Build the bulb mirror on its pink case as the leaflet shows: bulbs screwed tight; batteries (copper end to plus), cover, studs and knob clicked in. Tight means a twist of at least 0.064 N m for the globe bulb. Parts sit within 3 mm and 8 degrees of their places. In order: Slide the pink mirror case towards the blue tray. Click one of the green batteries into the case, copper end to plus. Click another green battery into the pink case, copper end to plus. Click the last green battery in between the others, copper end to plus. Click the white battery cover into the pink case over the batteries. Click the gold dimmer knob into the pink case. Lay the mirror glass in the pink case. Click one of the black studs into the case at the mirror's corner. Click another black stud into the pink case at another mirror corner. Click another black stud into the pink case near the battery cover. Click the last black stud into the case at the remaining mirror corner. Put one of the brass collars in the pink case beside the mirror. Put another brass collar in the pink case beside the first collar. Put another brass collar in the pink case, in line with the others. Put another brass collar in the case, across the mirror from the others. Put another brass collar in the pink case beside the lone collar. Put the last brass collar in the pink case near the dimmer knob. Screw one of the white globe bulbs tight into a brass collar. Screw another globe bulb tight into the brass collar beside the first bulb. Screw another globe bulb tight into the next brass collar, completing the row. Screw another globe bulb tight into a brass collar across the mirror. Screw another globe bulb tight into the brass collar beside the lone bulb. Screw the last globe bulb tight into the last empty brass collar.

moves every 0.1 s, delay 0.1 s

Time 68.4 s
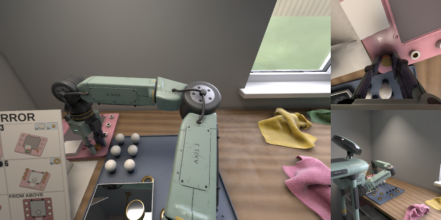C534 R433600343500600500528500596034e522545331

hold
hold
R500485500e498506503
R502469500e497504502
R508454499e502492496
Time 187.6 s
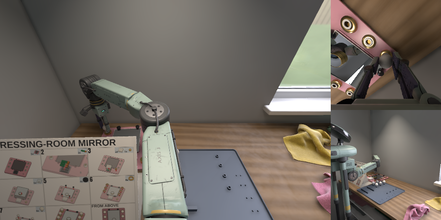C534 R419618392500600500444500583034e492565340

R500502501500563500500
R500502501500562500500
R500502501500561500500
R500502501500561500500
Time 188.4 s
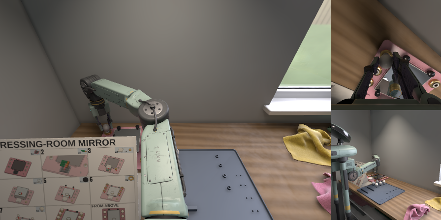C534 R419618392500600500587500549034e492563339

R500502500500562500500
R501502500500563500500
R501502500500562500500
R501502500500561500500
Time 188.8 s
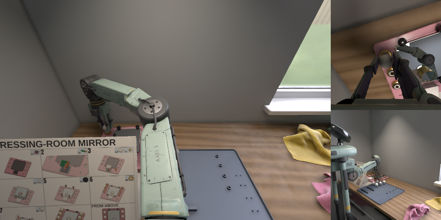C534 R419618392500600500593500464034e492561339

R500502500500561500500
R500502500500562500500
R500502500500562500500
R501502500500559500500
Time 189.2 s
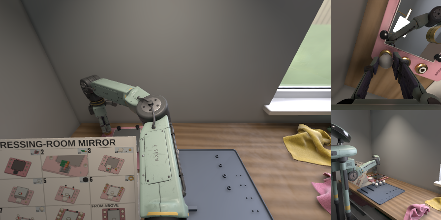C534 R419618392500600500522500403034e492558338

R500502500500537500500
R500502500500515500500
R500502500500503500500
hold
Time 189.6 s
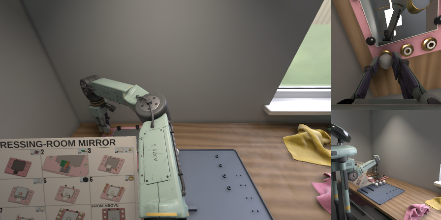C534 R419618392500600500479500402034e492557338

R500500500500500500500
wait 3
R500500500500500500510
R500500500500500500508
hold
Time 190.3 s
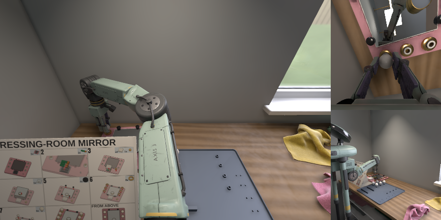C534 R419618392500600500479500402035e492557338

hold
R500500500500498500500
R500500500500482500500
R499500500500461500500
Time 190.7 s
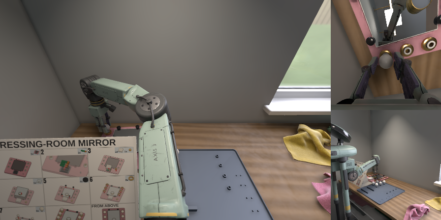C534 R419618392500600500482500402042e492557338

R499500500500447500500
R500500500500443500500
R500500500500442500500
R500500500500443500500
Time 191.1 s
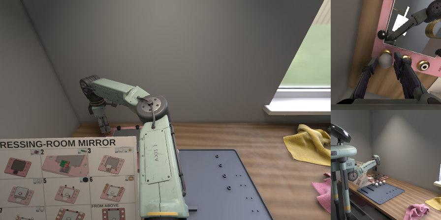C534 R419618392500600500545500411042e492559338

R500501500500443500500
R500500500500442500500
R500500500500442500500
R500500500500442500500
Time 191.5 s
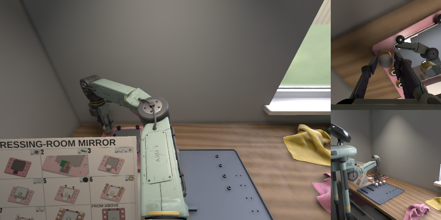C534 R419618392500600500596500472042e492561339

R500501500500444500500
R500500500500443500500
R500500500500443500500
R500500500500442500500
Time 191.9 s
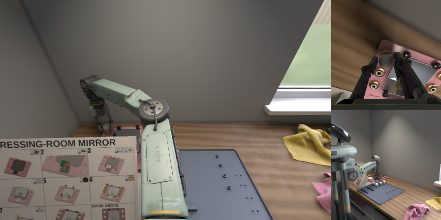C534 R419618392500600500586500551042e492563339

R500500500500442500500
R500500500500442500500
R500500500500443500500
R500500500500444500500
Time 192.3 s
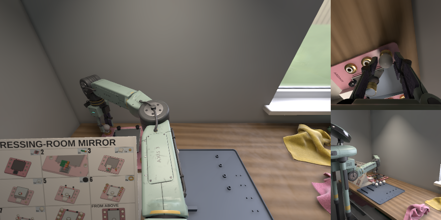C534 R419618392500600500510500599042e492564339

R500500500500443500500
R500500500500442500500
R500500500500443500500
R500500500500444500489
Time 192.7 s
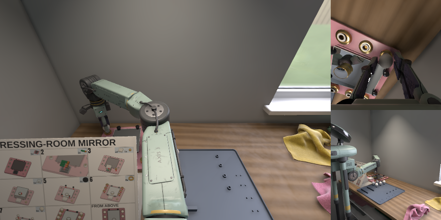C534 R419618392500600500442500581042e492565340

R500500500500460500500
R500500500500484500500
hold
R500500500500502500494
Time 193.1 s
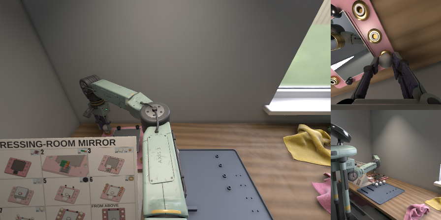C534 R419618392500600500408500539035e492566340

R500500500500519500500
R500500500500540500500
R500501500500554500500
R500501500500558500500
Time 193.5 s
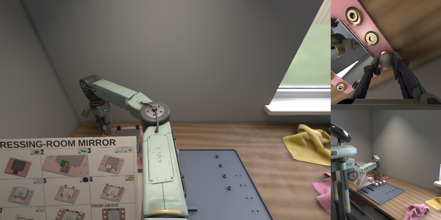C534 R419618392500600500421500562034e492565340

R500501500500557500500
R500501500500557500500
R500501500500557500500
R500501500500558500500
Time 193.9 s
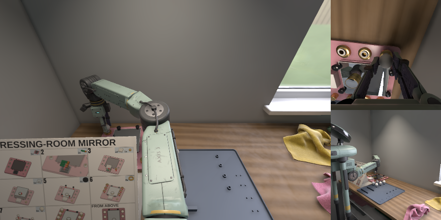C534 R419618392500600500492500600034e492564339

R500501500500557500500
R500501500500557500500
R500501500500556500500
R500501500500558500500
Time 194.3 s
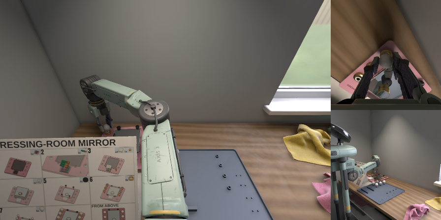C534 R419618392500600500567500574034e492563339

R500501500500558500500
R500501500500558500500
R500501500500556500500
R500501500500558500500
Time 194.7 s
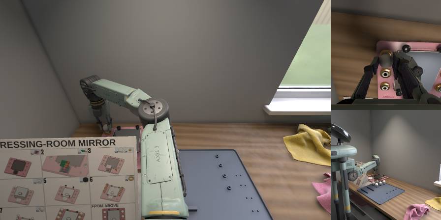C534 R419618392500600500600500500034e492561339

R500501500500557500500
R500501500500558500500
R500501500500557500500
R500501500500558500500
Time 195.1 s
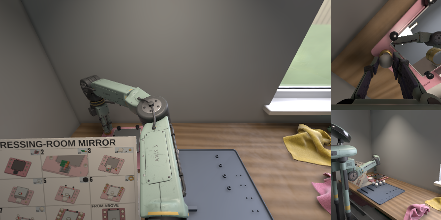C534 R419619392500600500569500427034e492559338

R500501500500558500500
R500501500500556500510
R500501500500540500508
hold
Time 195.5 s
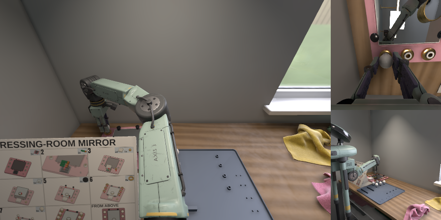C534 R419619392500600500493500400034e491557338

R500499500500504500500
R500499500500499500500
R500500500500481500500
R500500500500459500500
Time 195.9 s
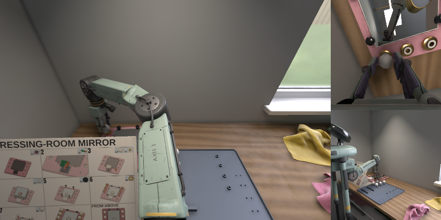C534 R419619392500600500479500402042e491557338

R500500500500446500500
R500500500500444500500
R500500500500443500500
R500500500500442500500
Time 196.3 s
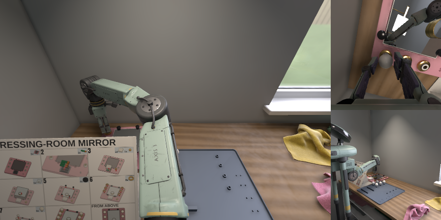C534 R419619392500600500544500410042e492559338

R500500500500442500500
R500500500500442500500
R500500500500443500500
R500500500500442500500
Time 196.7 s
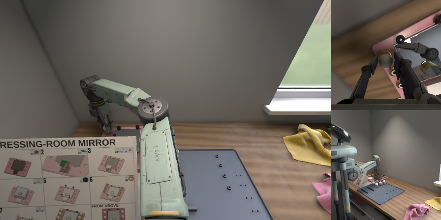C534 R419619392500600500596500472042e492561339

R500500500500444500500
R500501500500443500500
R500500500500443500500
R500500500500442500500
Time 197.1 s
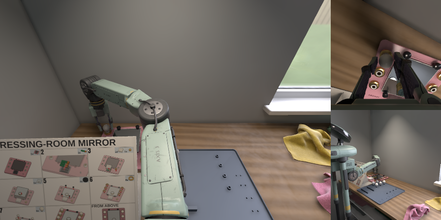C534 R419619392500600500580500561042e492563339

R500500500500444500500
R500500500500444500500
R500500500500443500500
R500500500500442500500
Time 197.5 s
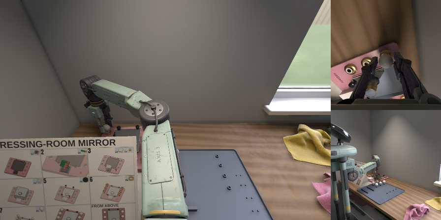C534 R419619392500600500510500599042e492564339

R500500500500443500500
R500500500500443500500
R500500500500443500500
R500500500500444500500
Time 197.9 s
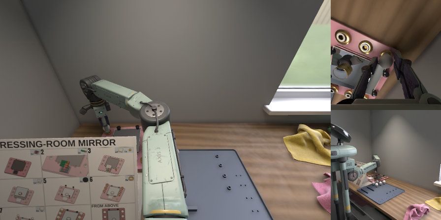C534 R419619392500600500434500575042e492566340

R500500500500461500500
R500500500500483500500
hold
hold
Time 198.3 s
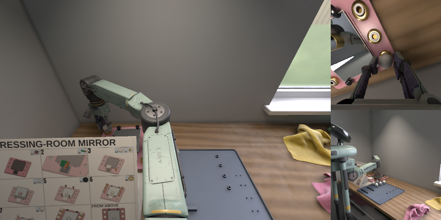C534 R419619392500600500408500538042e492566340

R500500500500501500489
hold
R500500500500500500500
hold
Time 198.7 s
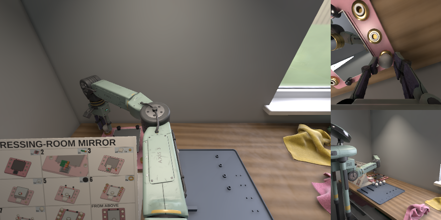C534 R419619392500600500408500539042e492566340

hold
hold
R500500500500500500494
hold
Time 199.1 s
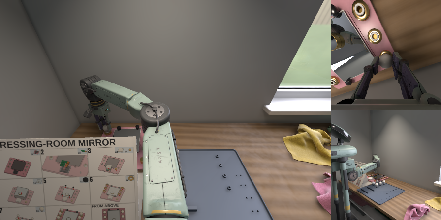C534 R419619392500600500408500539034e492566340

R500500500500501500500
R500500500500518500500
R500501500500541500500
R500501500500554500500
